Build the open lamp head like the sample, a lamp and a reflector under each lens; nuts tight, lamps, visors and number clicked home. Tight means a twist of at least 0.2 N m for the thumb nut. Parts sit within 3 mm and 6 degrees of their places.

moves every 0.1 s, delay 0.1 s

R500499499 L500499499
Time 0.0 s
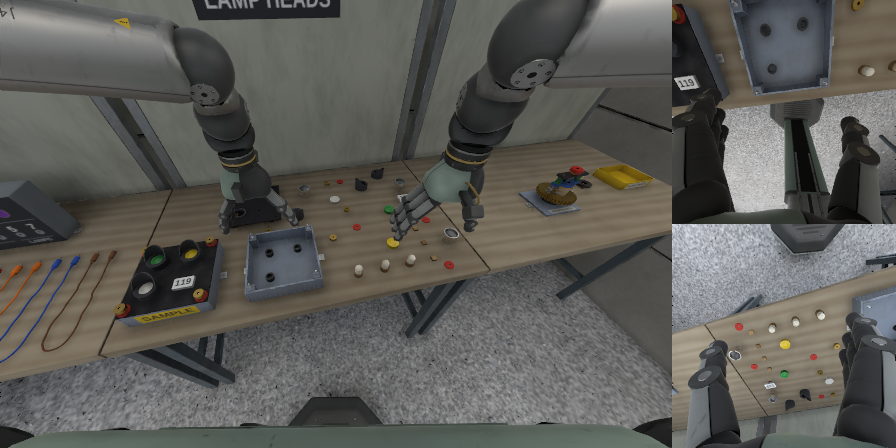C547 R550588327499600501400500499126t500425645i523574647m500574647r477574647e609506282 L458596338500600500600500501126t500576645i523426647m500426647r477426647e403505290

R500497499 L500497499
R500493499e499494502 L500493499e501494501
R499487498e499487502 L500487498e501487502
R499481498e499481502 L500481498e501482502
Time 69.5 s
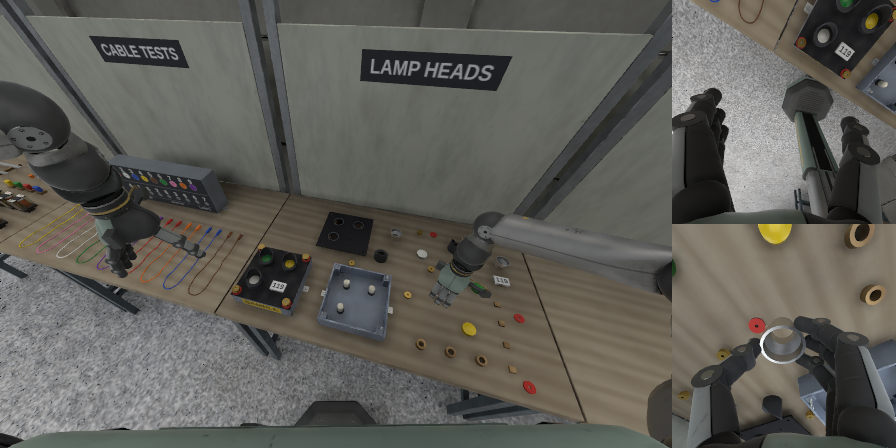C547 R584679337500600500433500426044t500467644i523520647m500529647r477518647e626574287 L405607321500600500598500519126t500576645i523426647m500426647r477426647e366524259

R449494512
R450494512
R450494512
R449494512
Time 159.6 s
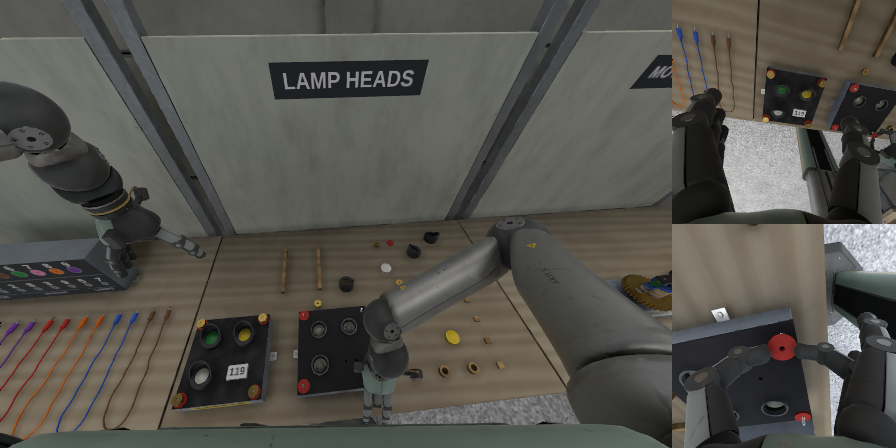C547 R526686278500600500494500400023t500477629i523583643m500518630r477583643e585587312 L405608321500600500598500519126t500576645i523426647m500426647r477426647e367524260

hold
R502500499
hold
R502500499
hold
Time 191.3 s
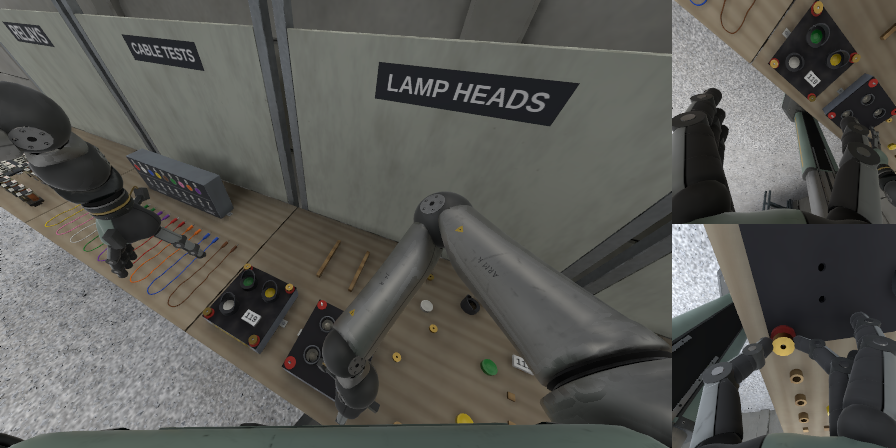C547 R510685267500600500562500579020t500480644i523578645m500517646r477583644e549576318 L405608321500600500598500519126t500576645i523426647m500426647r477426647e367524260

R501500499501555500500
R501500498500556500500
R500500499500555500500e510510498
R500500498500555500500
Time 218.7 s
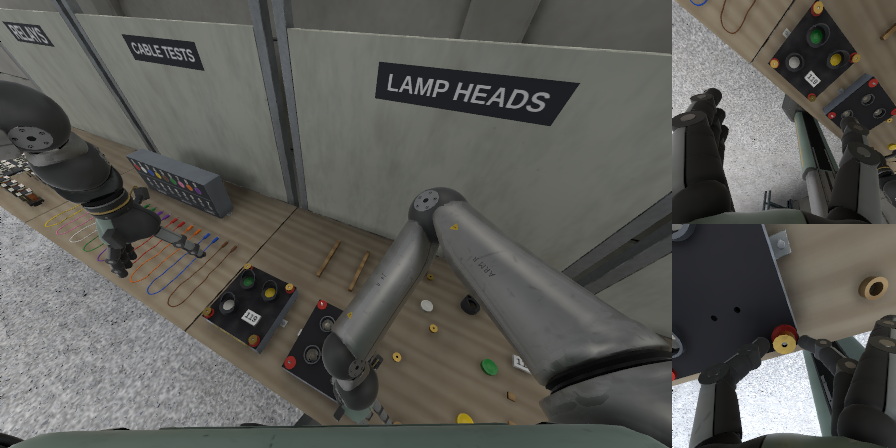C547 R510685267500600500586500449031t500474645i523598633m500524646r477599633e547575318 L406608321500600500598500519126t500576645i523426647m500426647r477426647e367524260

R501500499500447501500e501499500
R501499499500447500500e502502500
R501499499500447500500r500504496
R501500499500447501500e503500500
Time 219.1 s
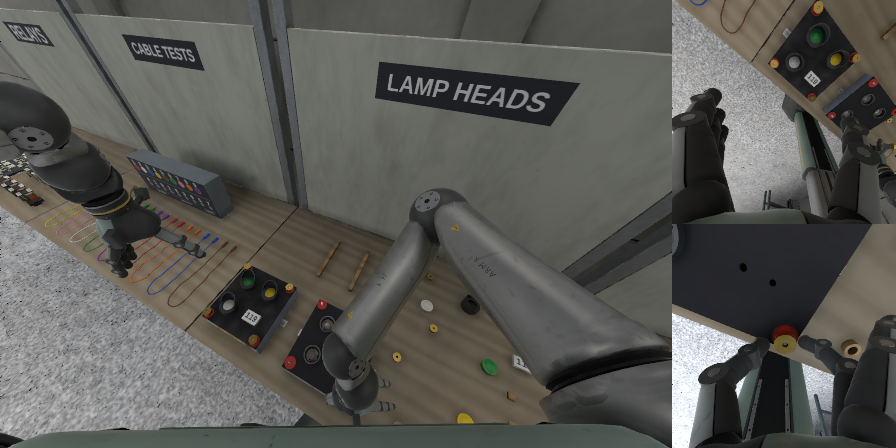C547 R510685267500600500599500517031t500474645i523598633m500524646r477598633e547575318 L406608321500600500598500519126t500576645i523426647m500426647r477426647e367524260

R501500499500446500500e502500501
R501500499500447500500
R501499499500448500500r500504496e503501501
R501499498500447501500
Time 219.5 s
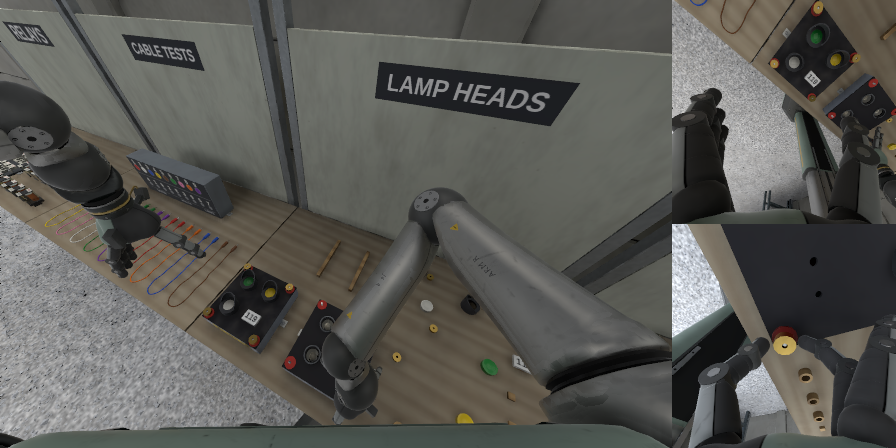C547 R510685267500600500548500588031t500474645i523598633m500524646r477598633e547574318 L405608321500600500598500519126t500576645i523426647m500426647r477426647e367524260

R502500499500447501500
R502500500500450500500r500506494
R500499499500469500500
R500499499500489500500
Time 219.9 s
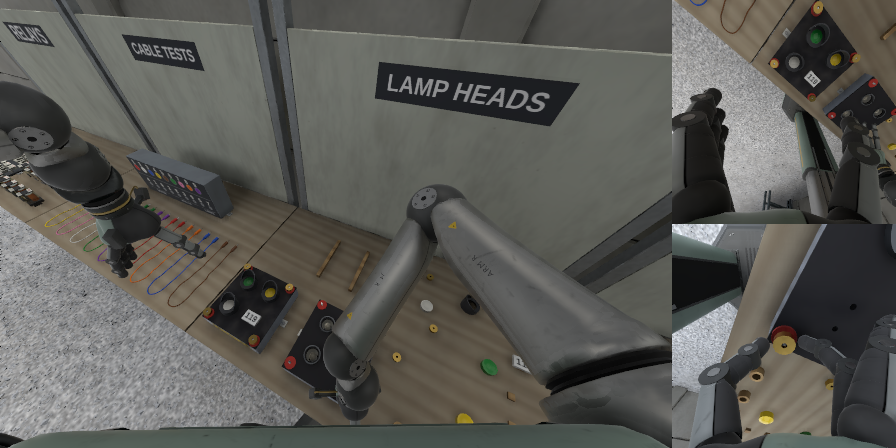C547 R510685267500600500477500597031t500474645i523598633m500524646r477598633e544571318 L405608321500600500598500519126t500576645i523426647m500426647r477426647e367524260

Rr500504496
hold
Rt500502500m500499500
R501500499500502500500t500505500m500496500
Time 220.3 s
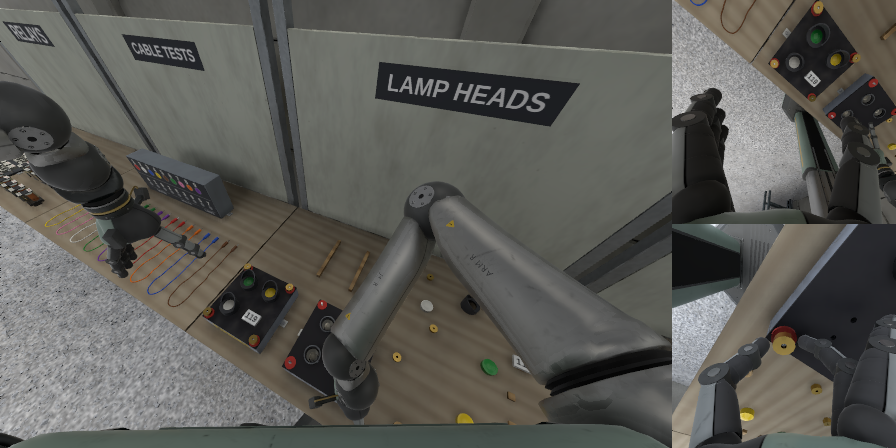C547 R510685267500600500472500596031t500474645i523598633m500524646r477599633e544571318 L406608321500600500598500519126t500576645i523426647m500426647r477426647e367524260

R501500499500504500500
R501499499500506500500t500505500m500496500r500504496
R501499499501509500500t500505500m500496500
R501500499501517500500t500499500m500496500
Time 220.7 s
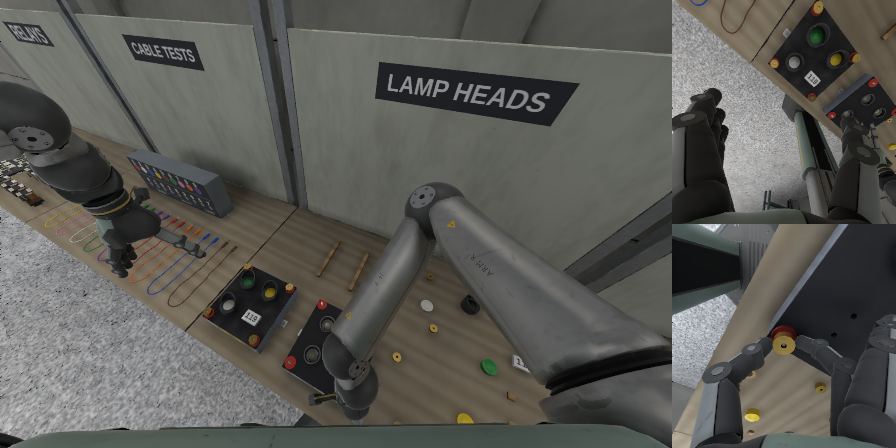C547 R510685267500600500479500598024t500478645i523598633m500520646r477598633e544571318 L406608321500600500598500519126t500576645i523426647m500426647r477426647e367524260

R501500499500526500500t500502499m500497499
R501500499500538500500t500507497i500502498m500490496r500502498
R501499498500549500500t500512496i500498501m500484494r500499501
R501499498500554500500t500513496i500496503m500482493r500496503
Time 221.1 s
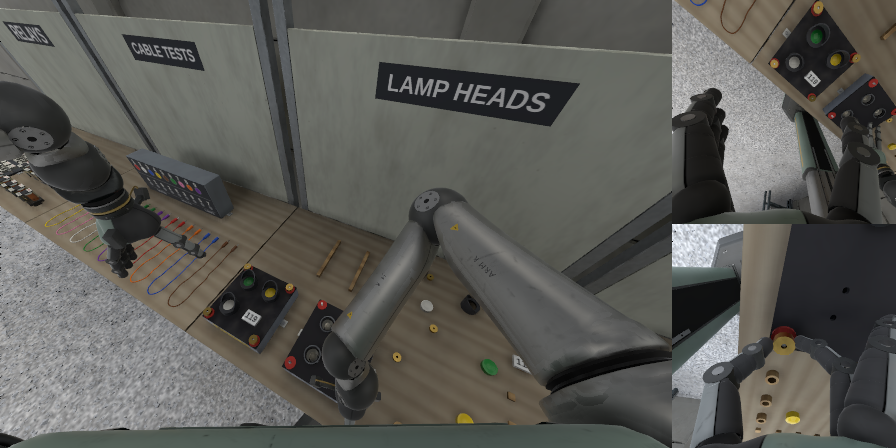C547 R510685267500600500535500594021t500480644i523596635m500519646r477597634e548576318 L406608321500600500598500519126t500576645i523426647m500426647r477426647e367524260

R501499498500556500500t500512496i500495504r500495504
R501499498501555500500i500497502m500481493r500494504
R501499498501554500500i500498501r500494504
R500499498500555500500
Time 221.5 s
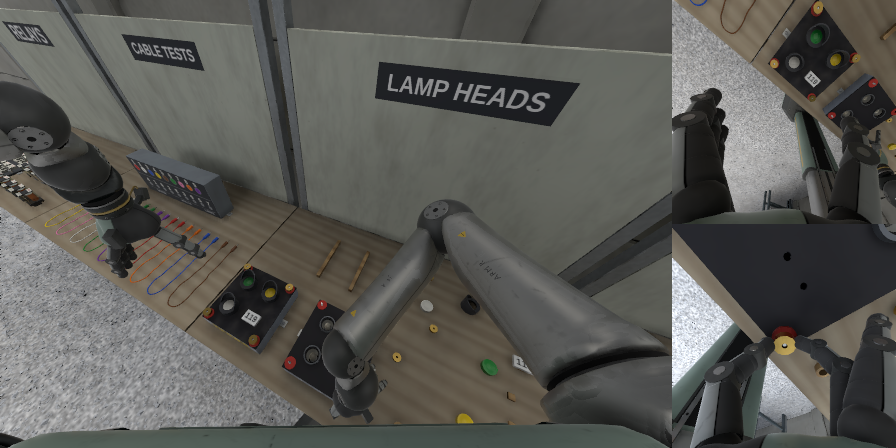C547 R510685267500600500593500537020t500481644i523590639m500519646r477590639e553582317 L406608321500600500598500519126t500576645i523426647m500426647r477426647e367524259

R500499498500555500500i500497502m500481492r500495503e509509499
R500499498500554501500i500495503r500495503
R500499497500554500500
R500499497500556500500r500496502
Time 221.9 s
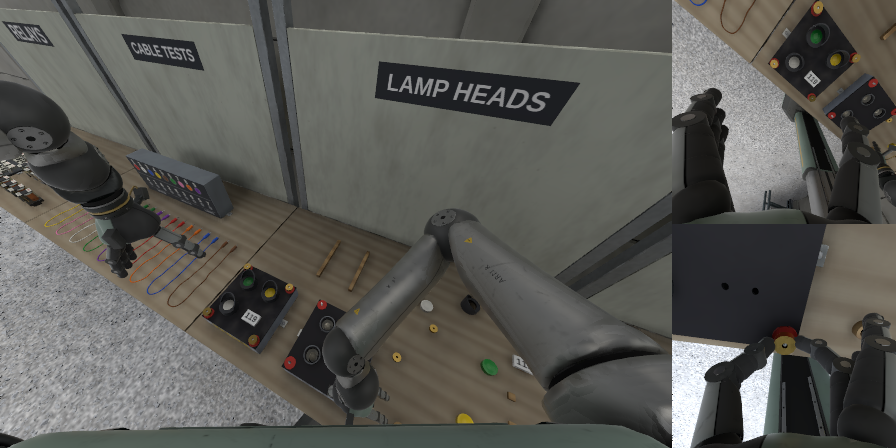C547 R510685267500600500594500467020t500481644i523586641m500519646r477586642e556585316 L405607321500600500598500519126t500576645i523426647m500426647r477426647e367524259

R500499498500555500500e505506498
R500499498500554500500i500498501e498496501
R499499497500556500500r500497501
R499499497500555500500e504505498
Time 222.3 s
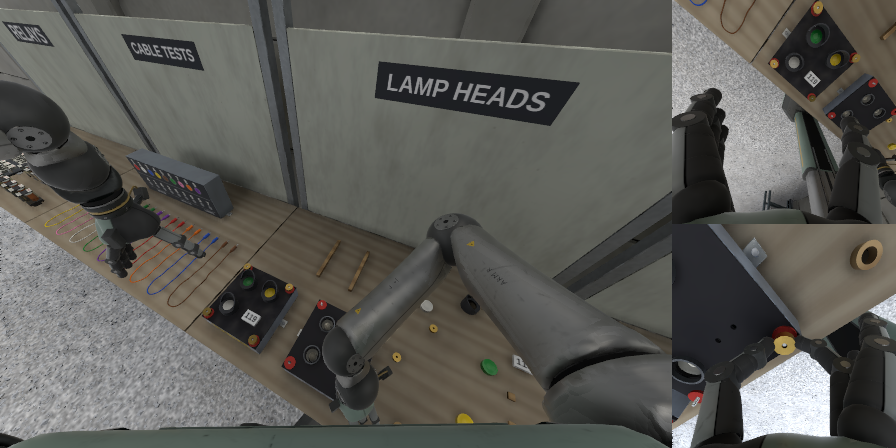C547 R510685267500600500539500408020t500481644i523584643m500518646r477582643e557587315 L405607321500600500598500519126t500576645i523426647m500426647r477426647e367524259

R499499498500554501500i500498501r500497501e499496501
R499499498500554501500i500498501r500497501
R499498498500555500500e502503499
R499498498500556500500e496496501
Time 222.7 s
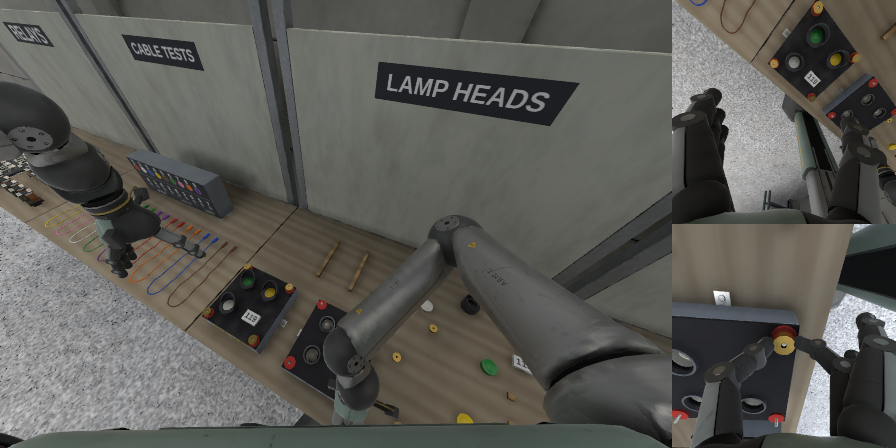C547 R510685267500600500450500413020t500480645i523582644m500518646r477578645e559589315 L405608321500600500598500519126t500576645i523426647m500426647r477426647e367524260

R499499499500556500500e496495501
R499499499500556500500
R499499499500555500500e500497501
R499499499500554501500e498494502
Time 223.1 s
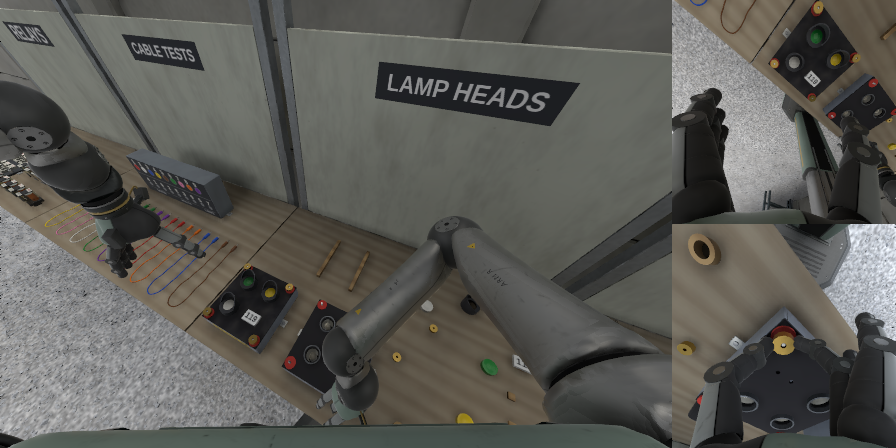C547 R510686267500600500402500478020t500480645i523582644m500517646r477578645e558588315 L405608321500600500598500519126t500576645i523426647m500426647r477426647e367524260

R499499499500556501500
R500498498500557500500
R500499499500552500500e503504498
R501499501501532500500
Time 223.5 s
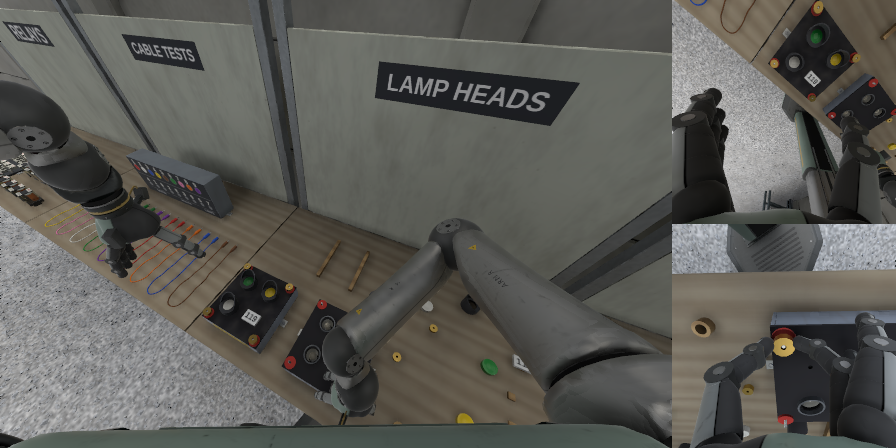C547 R510685267500600500417500556020t500480645i523582644m500517646r477578645e559590315 L405607321500600500598500519126t500576645i523426647m500426647r477426647e367524260

hold
Rt500513495i500498500m500483494
R502499501500500500500
hold
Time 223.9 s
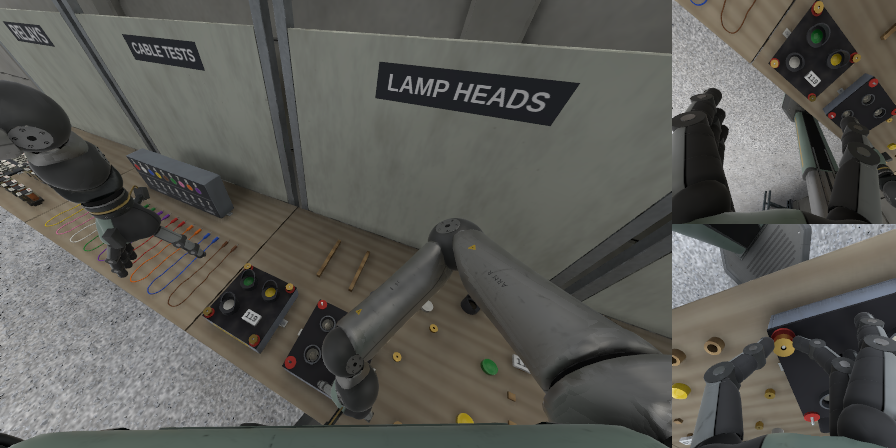C547 R510685267500600500423500564019t500480645i523580644m500517646r477578645e559590315 L406607321500600500598500519126t500576645i523426647m500426647r477426647e368524260

Rt500510497i500498501m500487496
R502500501501498500500t500503499i500500501m500496498
R502500501501496500500t500499500i500501500m500500499
R502499501500491500500m500501500
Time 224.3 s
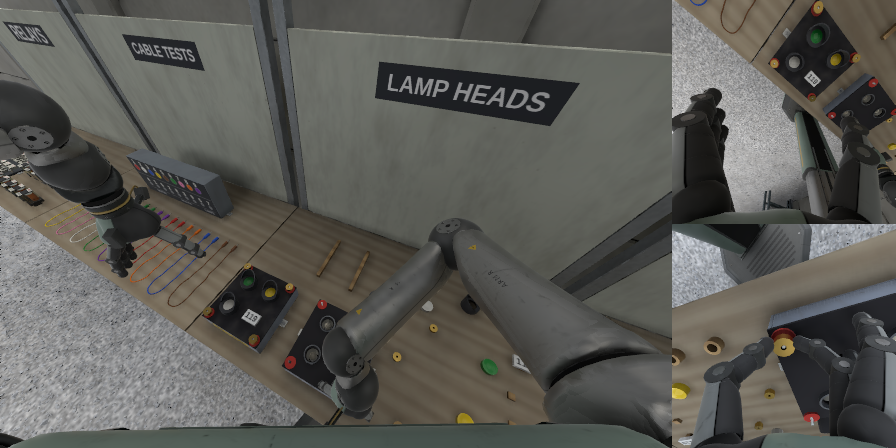C547 R510685267499600500422499563020t500480645i523580645m500518646r477578645e559590315 L406607321500600500598500519126t500576645i523426647m500426647r477426647e367524260

R502499500500483500500t500499500e497493502
R501500500500468500500m500501500
R501500500500453500500t500497500m500502500
R501499499501446500500t500496500m500503500e491488504
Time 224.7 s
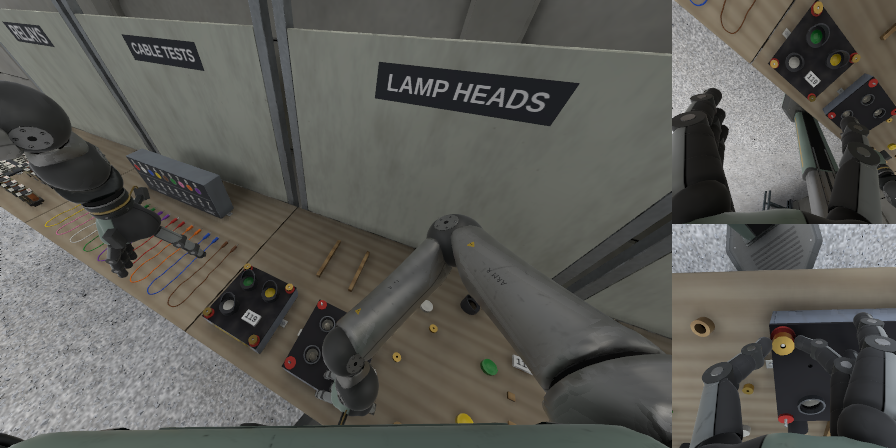C547 R510685267500600500405500531024t500478645i523580644m500519646r477578645e558588315 L405608321500600500598500519126t500576645i523426647m500426647r477426647e367524260

R501499498500450500500
R501500499500469500500i500506497m500502500r500507497
Ri500514492m500502500r500516491
Ri500515491r500517491
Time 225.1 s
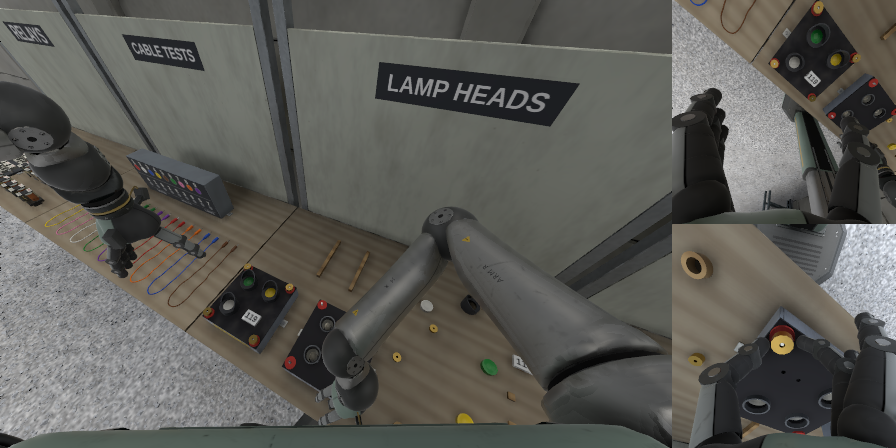C547 R510686267500600500404500474030t500474645i523583643m500522646r477581644e555584316 L405608321500600500598500519126t500576645i523426647m500426647r477426647e367524260

R501499499500500500500i500513491r500515490
Rt500502500i500511491m500499501r500512491
Rt500505500m500496501
Rm500495500
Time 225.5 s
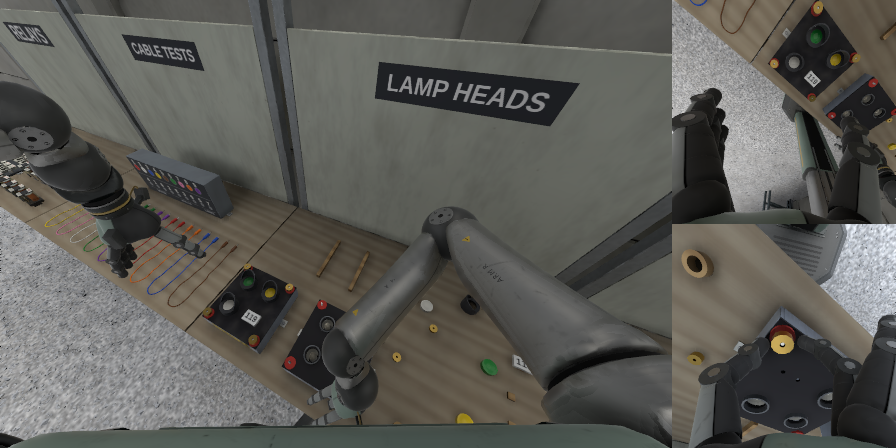C547 R510685267500600500404500473031t500475645i523599632m500523647r477600632e555584316 L405608321500600500598500519126t500576645i523426647m500426647r477426647e367524260

R501500499500501500500t500505500m500494500
Rt500504499m500493498
R501499498500501500500t500515494i500496504m500479490r500498502
R501499498500503500500t500524489i500494505m500466481r500495505
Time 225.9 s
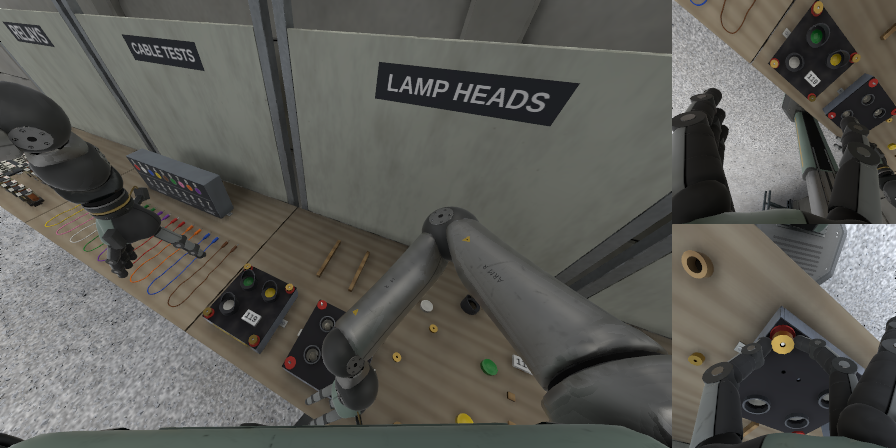C547 R510685267500600500403500474022t500478645i523602629m500518647r477602630e555584316 L405608321500600500598500519126t500576645i523426647m500426647r477426647e367524260

R501499499500509500500t500525488i500494505m500466480r500492506
R501499499500515501500t500526488i500494505m500464479r500493506
R501499498500517501500t500526487i500494505m500463477r500494505
R501498498500518500500t500527486i500493505m500462476r500493504e500500500
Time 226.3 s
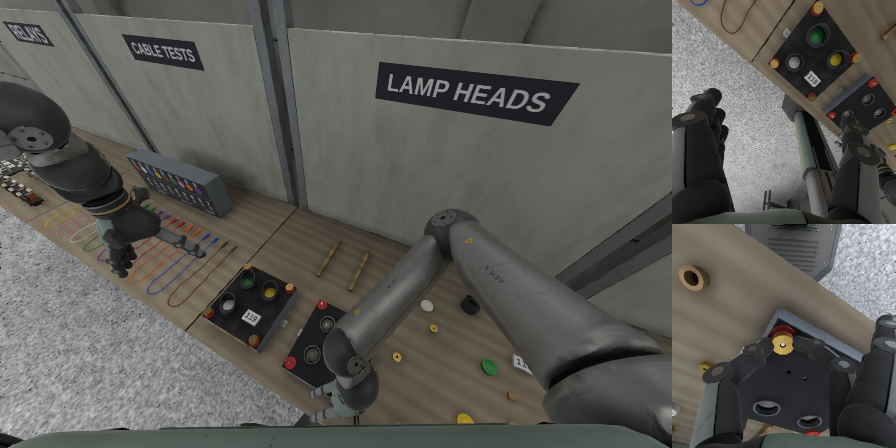C547 R510686267499600500401499490018t500480644i523596635m500516645r477595636e556585316 L406608321500600500598500519126t500576645i523426647m500426647r477426647e367524260

R500499499500518500500
R500499499500518500500m500461476r500497502
R500498499500518500500t500527486i500496503m500460475
R500499499501518500500t500528486i500495503m500460474r500503498
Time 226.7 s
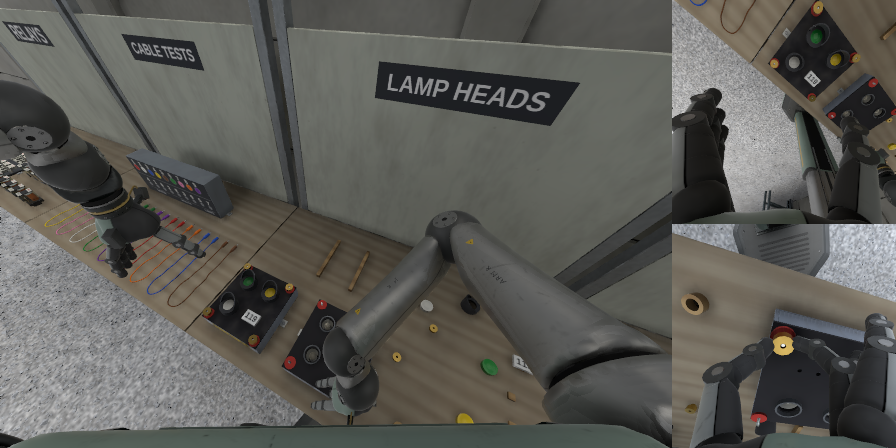C547 R510685267499600500401500516018t500480644i523589639m500516645r477585642e557586316 L405607321500600500598500519126t500576645i523426647m500426647r477426647e367524260

R500499499501519500500i500496502
R500498499500517500500i500499500
R500499499500511500500i500498501
Ri500496502
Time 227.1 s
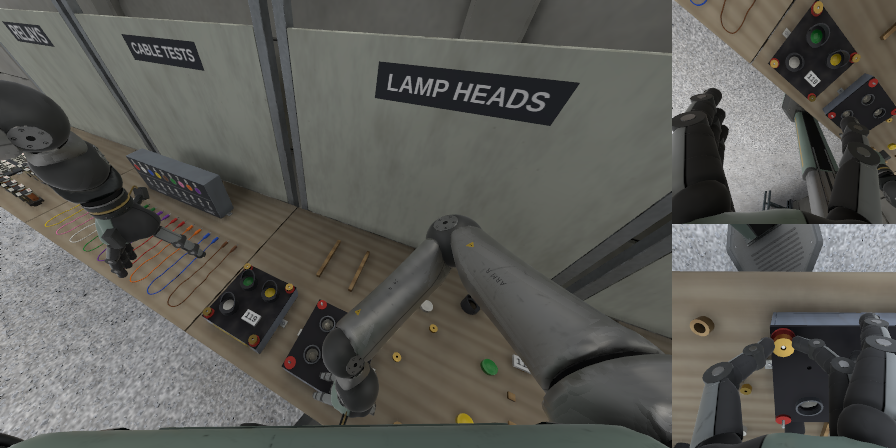C547 R509685266500600500409500541017t500481644i523585642m500516645r477586642e558588315 L405607321500600500598500519126t500576645i523426647m500426647r477426647e367524260

Rt500527487m500461476
hold
Rt500520491m500470484
R502498502t500507498i500501500m500489496r500501499
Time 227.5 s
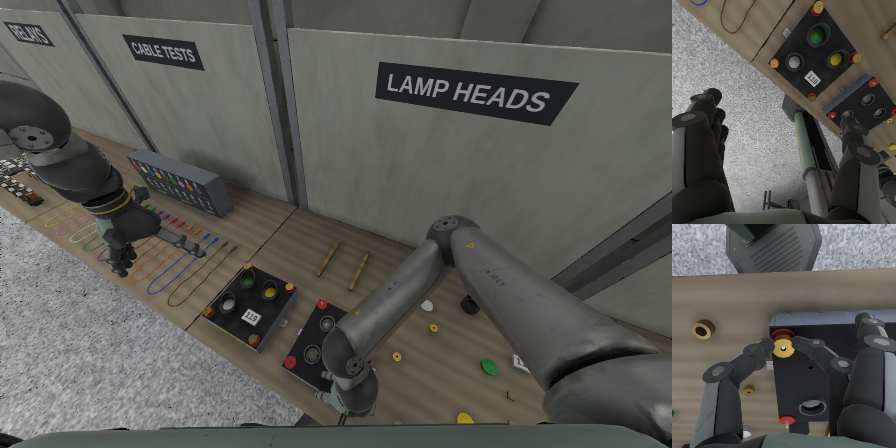C547 R510685266500600500409500541017t500481644i523581644m500515645r477586642e558588315 L406607321500600500598500519126t500576645i523426647m500426647r477426647e367524260

Rt500499500i500501499m500499500r500501500
Rm500500499
R502498501m500500499r500502499
Rt500500499m500500499
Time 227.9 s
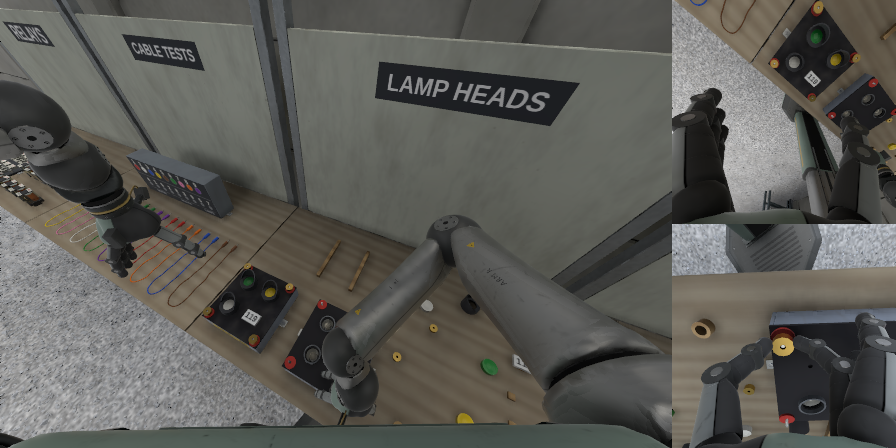C547 R510685267500600500409500542022t500478644i523582643m500518646r477586642e558588315 L406607321500600500598500519126t500576645i523426647m500426647r477426647e367524260

R501499500500500500500t500498500i500502499m500502500r500501499
Rt500493500i500507496m500508500r500506496
R501498500t500488500i500512493m500514500r500508494
R501491499t500488501i500513492m500512501r500510493e497491503
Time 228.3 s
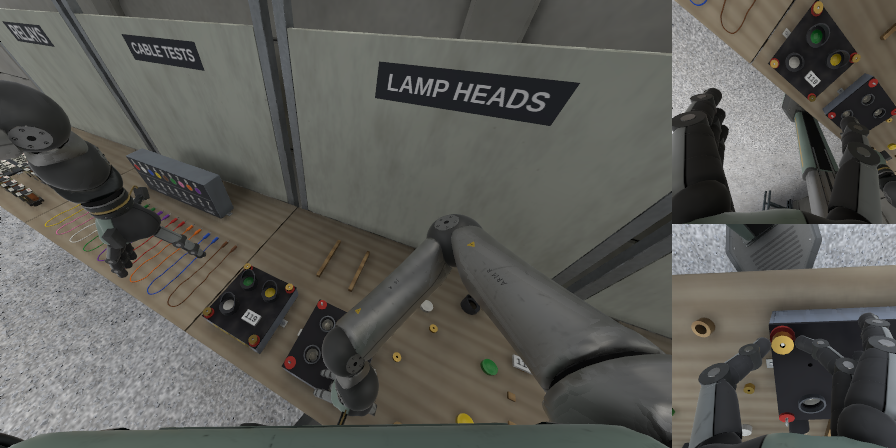C547 R510685267500600500409500542030t500474644i523586641m500522646r477589640e558588315 L405607321500600500598500519126t500576645i523426647m500426647r477426647e367524260

R502482499500499500500t500493501i500512492m500507501e492477507
R506474502500494500500t500498501i500509493e493464509
R512472507500486500500r500508493e506464508
R522486513500474500500t500501500i500503497
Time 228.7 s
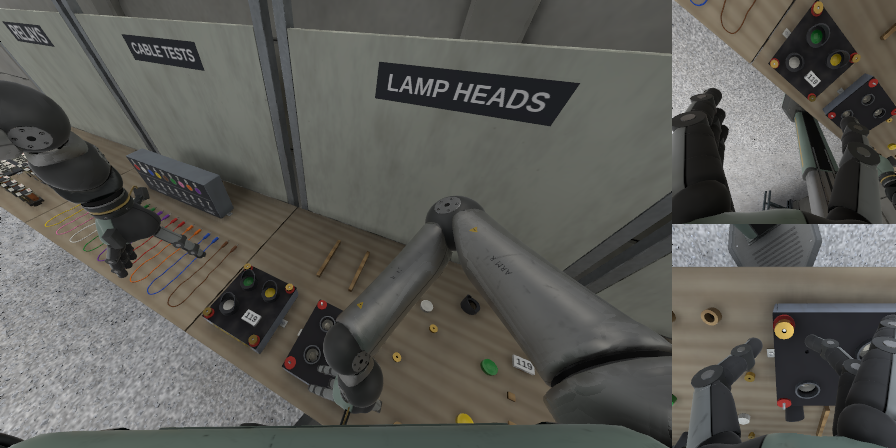C547 R512675269500600500405500532048t500466645i523601631m500532647r477597634e557575319 L406608321500600500598500519126t500576645i523426647m500426647r477426647e368524260

R530502519500464500500i500502498r500504497e548493501
R535510523500459500500r500504496
R536512523500457500500i500503497
R534511522500458500500r500503497
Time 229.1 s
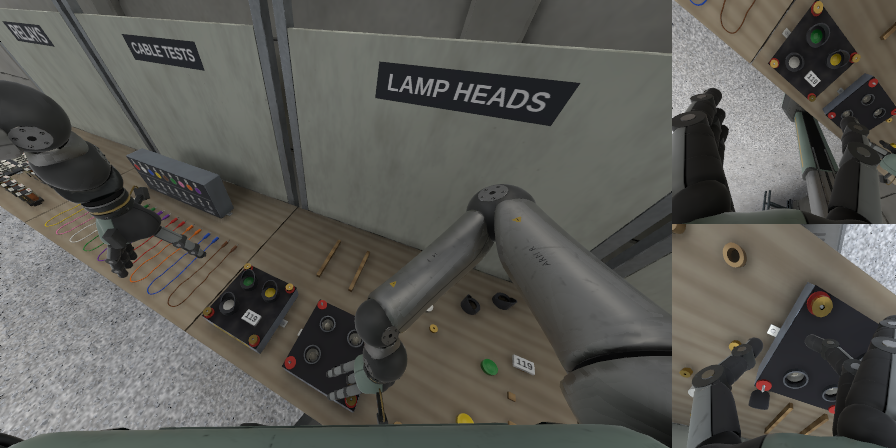C547 R526678278500600500403500475047t500467645i523600631m500532647r477601631e578572317 L406607321500600500598500519126t500576645i523426647m500426647r477426647e367524260

R532511522500458500500
R532511523500457500500i500504497e542487488
R534511523500456501500e537484486
R533512522500459501500i500502498e535488486
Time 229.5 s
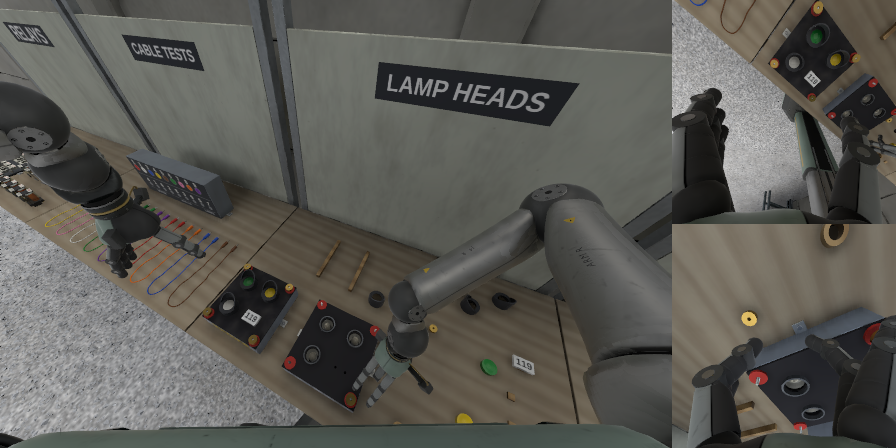C547 R538682287500600500431500428047t500467645i523602630m500532647r477602629e592570314 L405608321500600500598500519126t500576645i523426647m500426647r477426647e367525260

R525514516500469500500e527504486
R515516510501480500500e521515487
R507517503501490500500e514519490
R502516500500496500500e509523490
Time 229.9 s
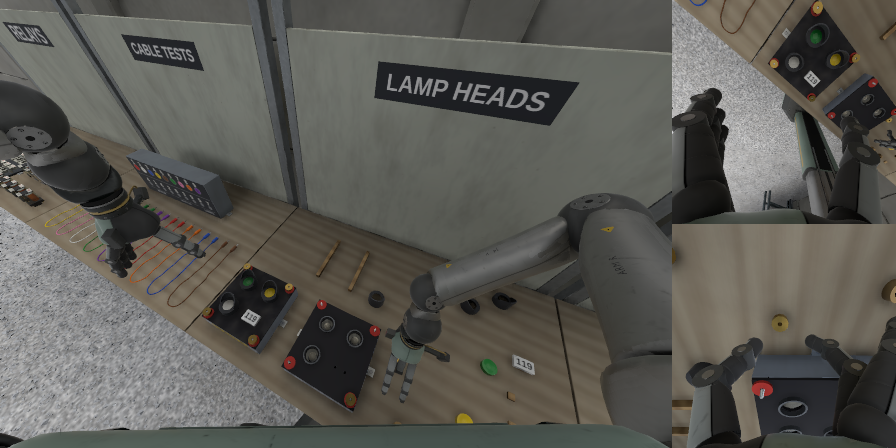C547 R547689294500600500465500406047t500467645i523603629m500532647r477602629e604569307 L405607321500600500598500519126t500576645i523426647m500426647r477426647e366524259

R500516499500499500500e507524490
R500514499e506520491
R500508499
hold
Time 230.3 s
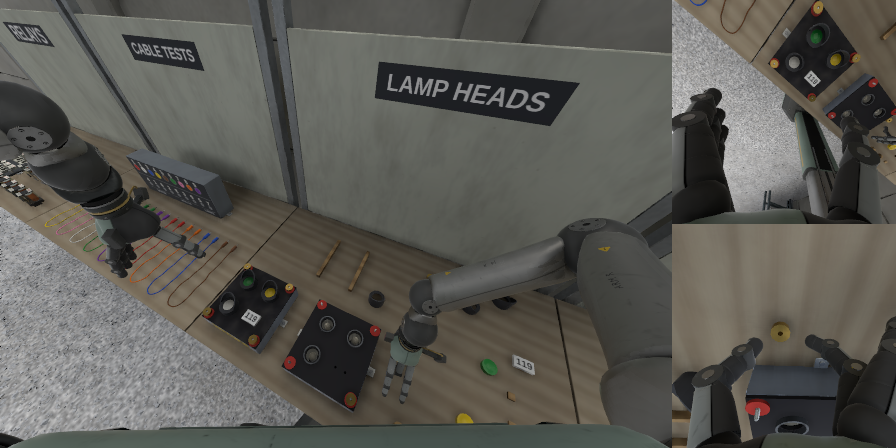C547 R547695294500600500467500406047t500467645i523603629m500532647r477602629e608579303 L405608321500600500598500519126t500576645i523426647m500426647r477426647e367524260

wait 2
R501499499
R501500499t500503500m500497500
R502502501t500506500m500495500e503504497
R503506502m500495500e505508494
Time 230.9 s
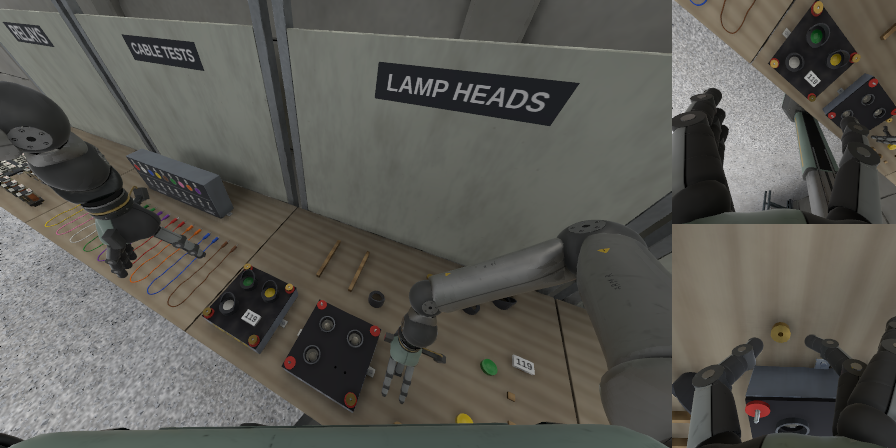C547 R547696294500600500467500406043t500468645i523603629m500530647r477602629e608580302 L405608321500600500598500519126t500576645i523426647m500426647r477426647e367524260

R503510501t500506500m500495500e505511493
R502511500t500506500m500495500e502512494
R501509499t500506500m500495500e500508497
R500505499t500506500m500495500
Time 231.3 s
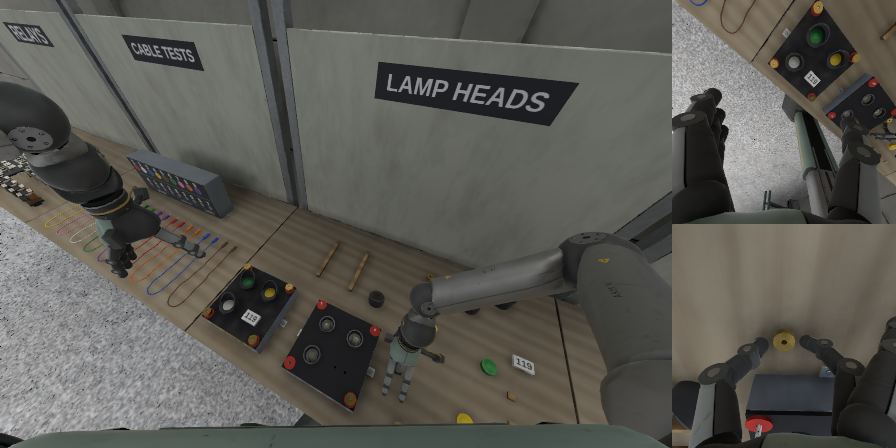C547 R548700295500600500467500406033t500474645i523603629m500524647r477602629e609584300 L405608321500600500598500519126t500576645i523426647m500426647r477426647e367524260

R500503499t500506500m500495500
Rt500506500m500495500
Rt500506500m500495500
Rt500504498i500499501m500494498r500499501
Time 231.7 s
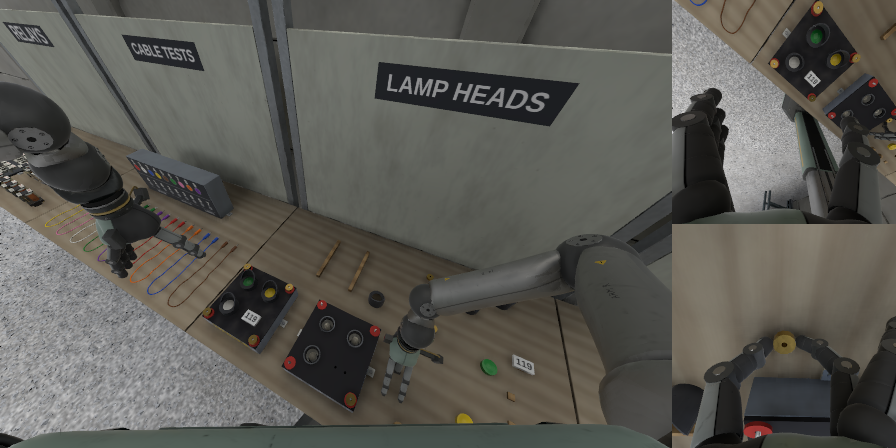C547 R548701295500600500467500406023t500480646i523603629m500520647r477602629e609585300 L405608321500600500598500519126t500576645i523426647m500426647r477426647e367524260

Rt500508497i500495504m500487495r500495504
Rt500512494i500494505m500480491r500494505
R501497499i500494505m500480492r500494505
R501492499t500513495i500494505m500480492r500494505
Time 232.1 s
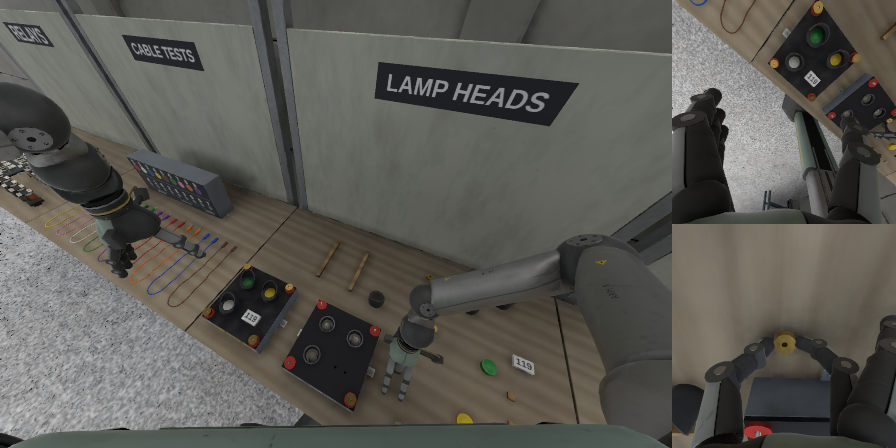C547 R548701295500600500467500406020t500481645i523597633m500519646r477597633e609585300 L405608321500600500598500519126t500576645i523426647m500426647r477426647e367524260

R500483499i500494505r500494505
R499469499500498500500i500493505r500493505
R495462499500493500500i500493504r500493504
R484468498500480500500i500496503r500493504
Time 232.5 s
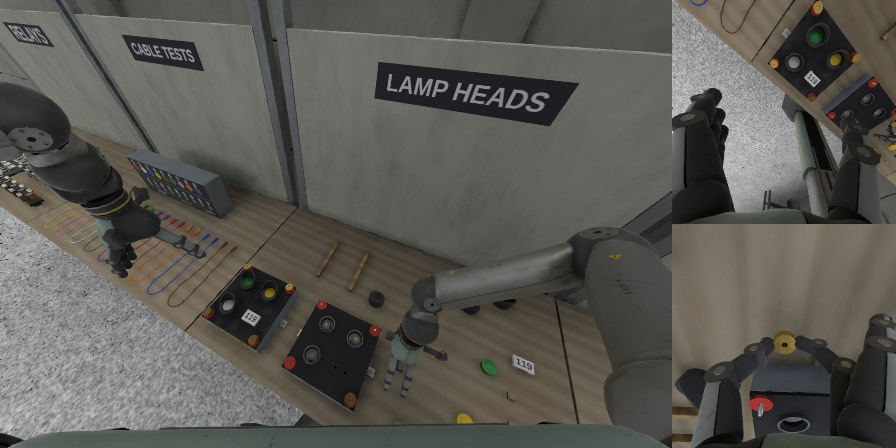C547 R548691295500600500469500405020t500481644i523591639m500519646r477591638e611581300 L405608321500600500598500519126t500576645i523426647m500426647r477426647e367524260

R474478497500466500500i500495503r500493504e470486523
R465486496500456500500i500495503r500493504
R461491496500451500500i500498501r500494503
R459493495500449500500i500498501
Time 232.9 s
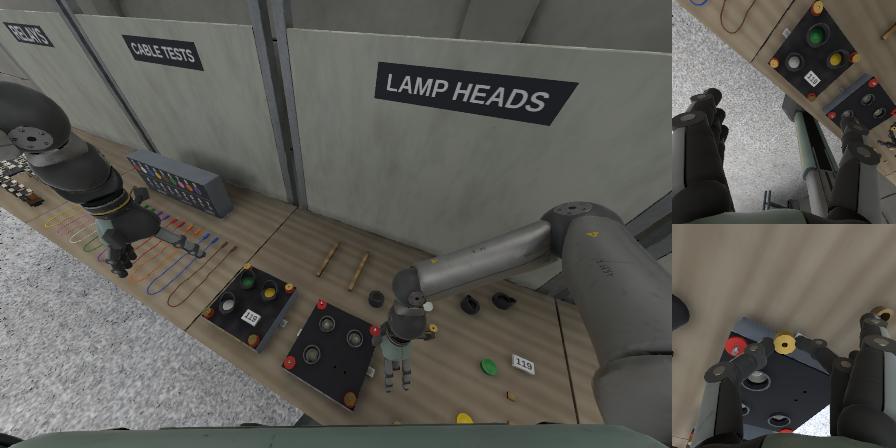C547 R533682293499600500532500405020t500481644i523585642m500519646r477582644e595574311 L405608321500600500598500519126t500576645i523426647m500426647r477426647e367524260

R460493495500449500500i500498501r500497501e449494519
R460493495500448500500e448492516
R460493496501449501500e450489512
R460493496500449501500e453490508
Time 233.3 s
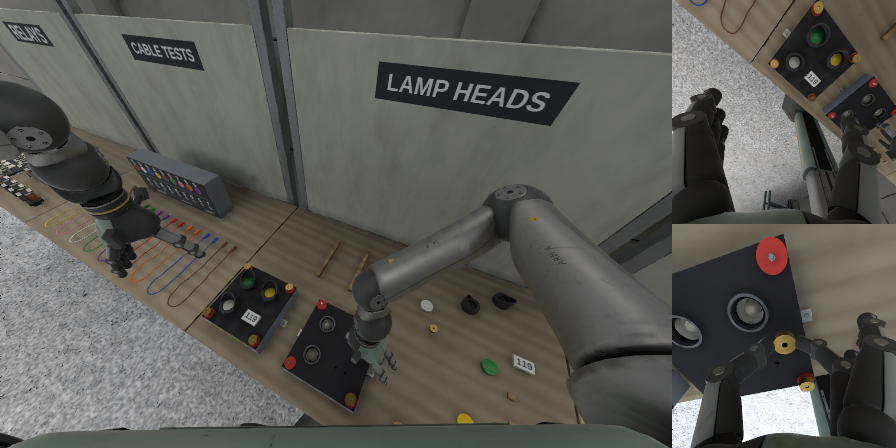C547 R515679292500600500589500454020t500481644i523583643m500519646r477579645e573571318 L405607321500600500598500519126t500576645i523426647m500426647r477426647e367524259

R460492496500449500500e453490505
R460493496500449500500e453490502
R461493496500449501500i500498501r500499501e455487499
R461493495500449501500
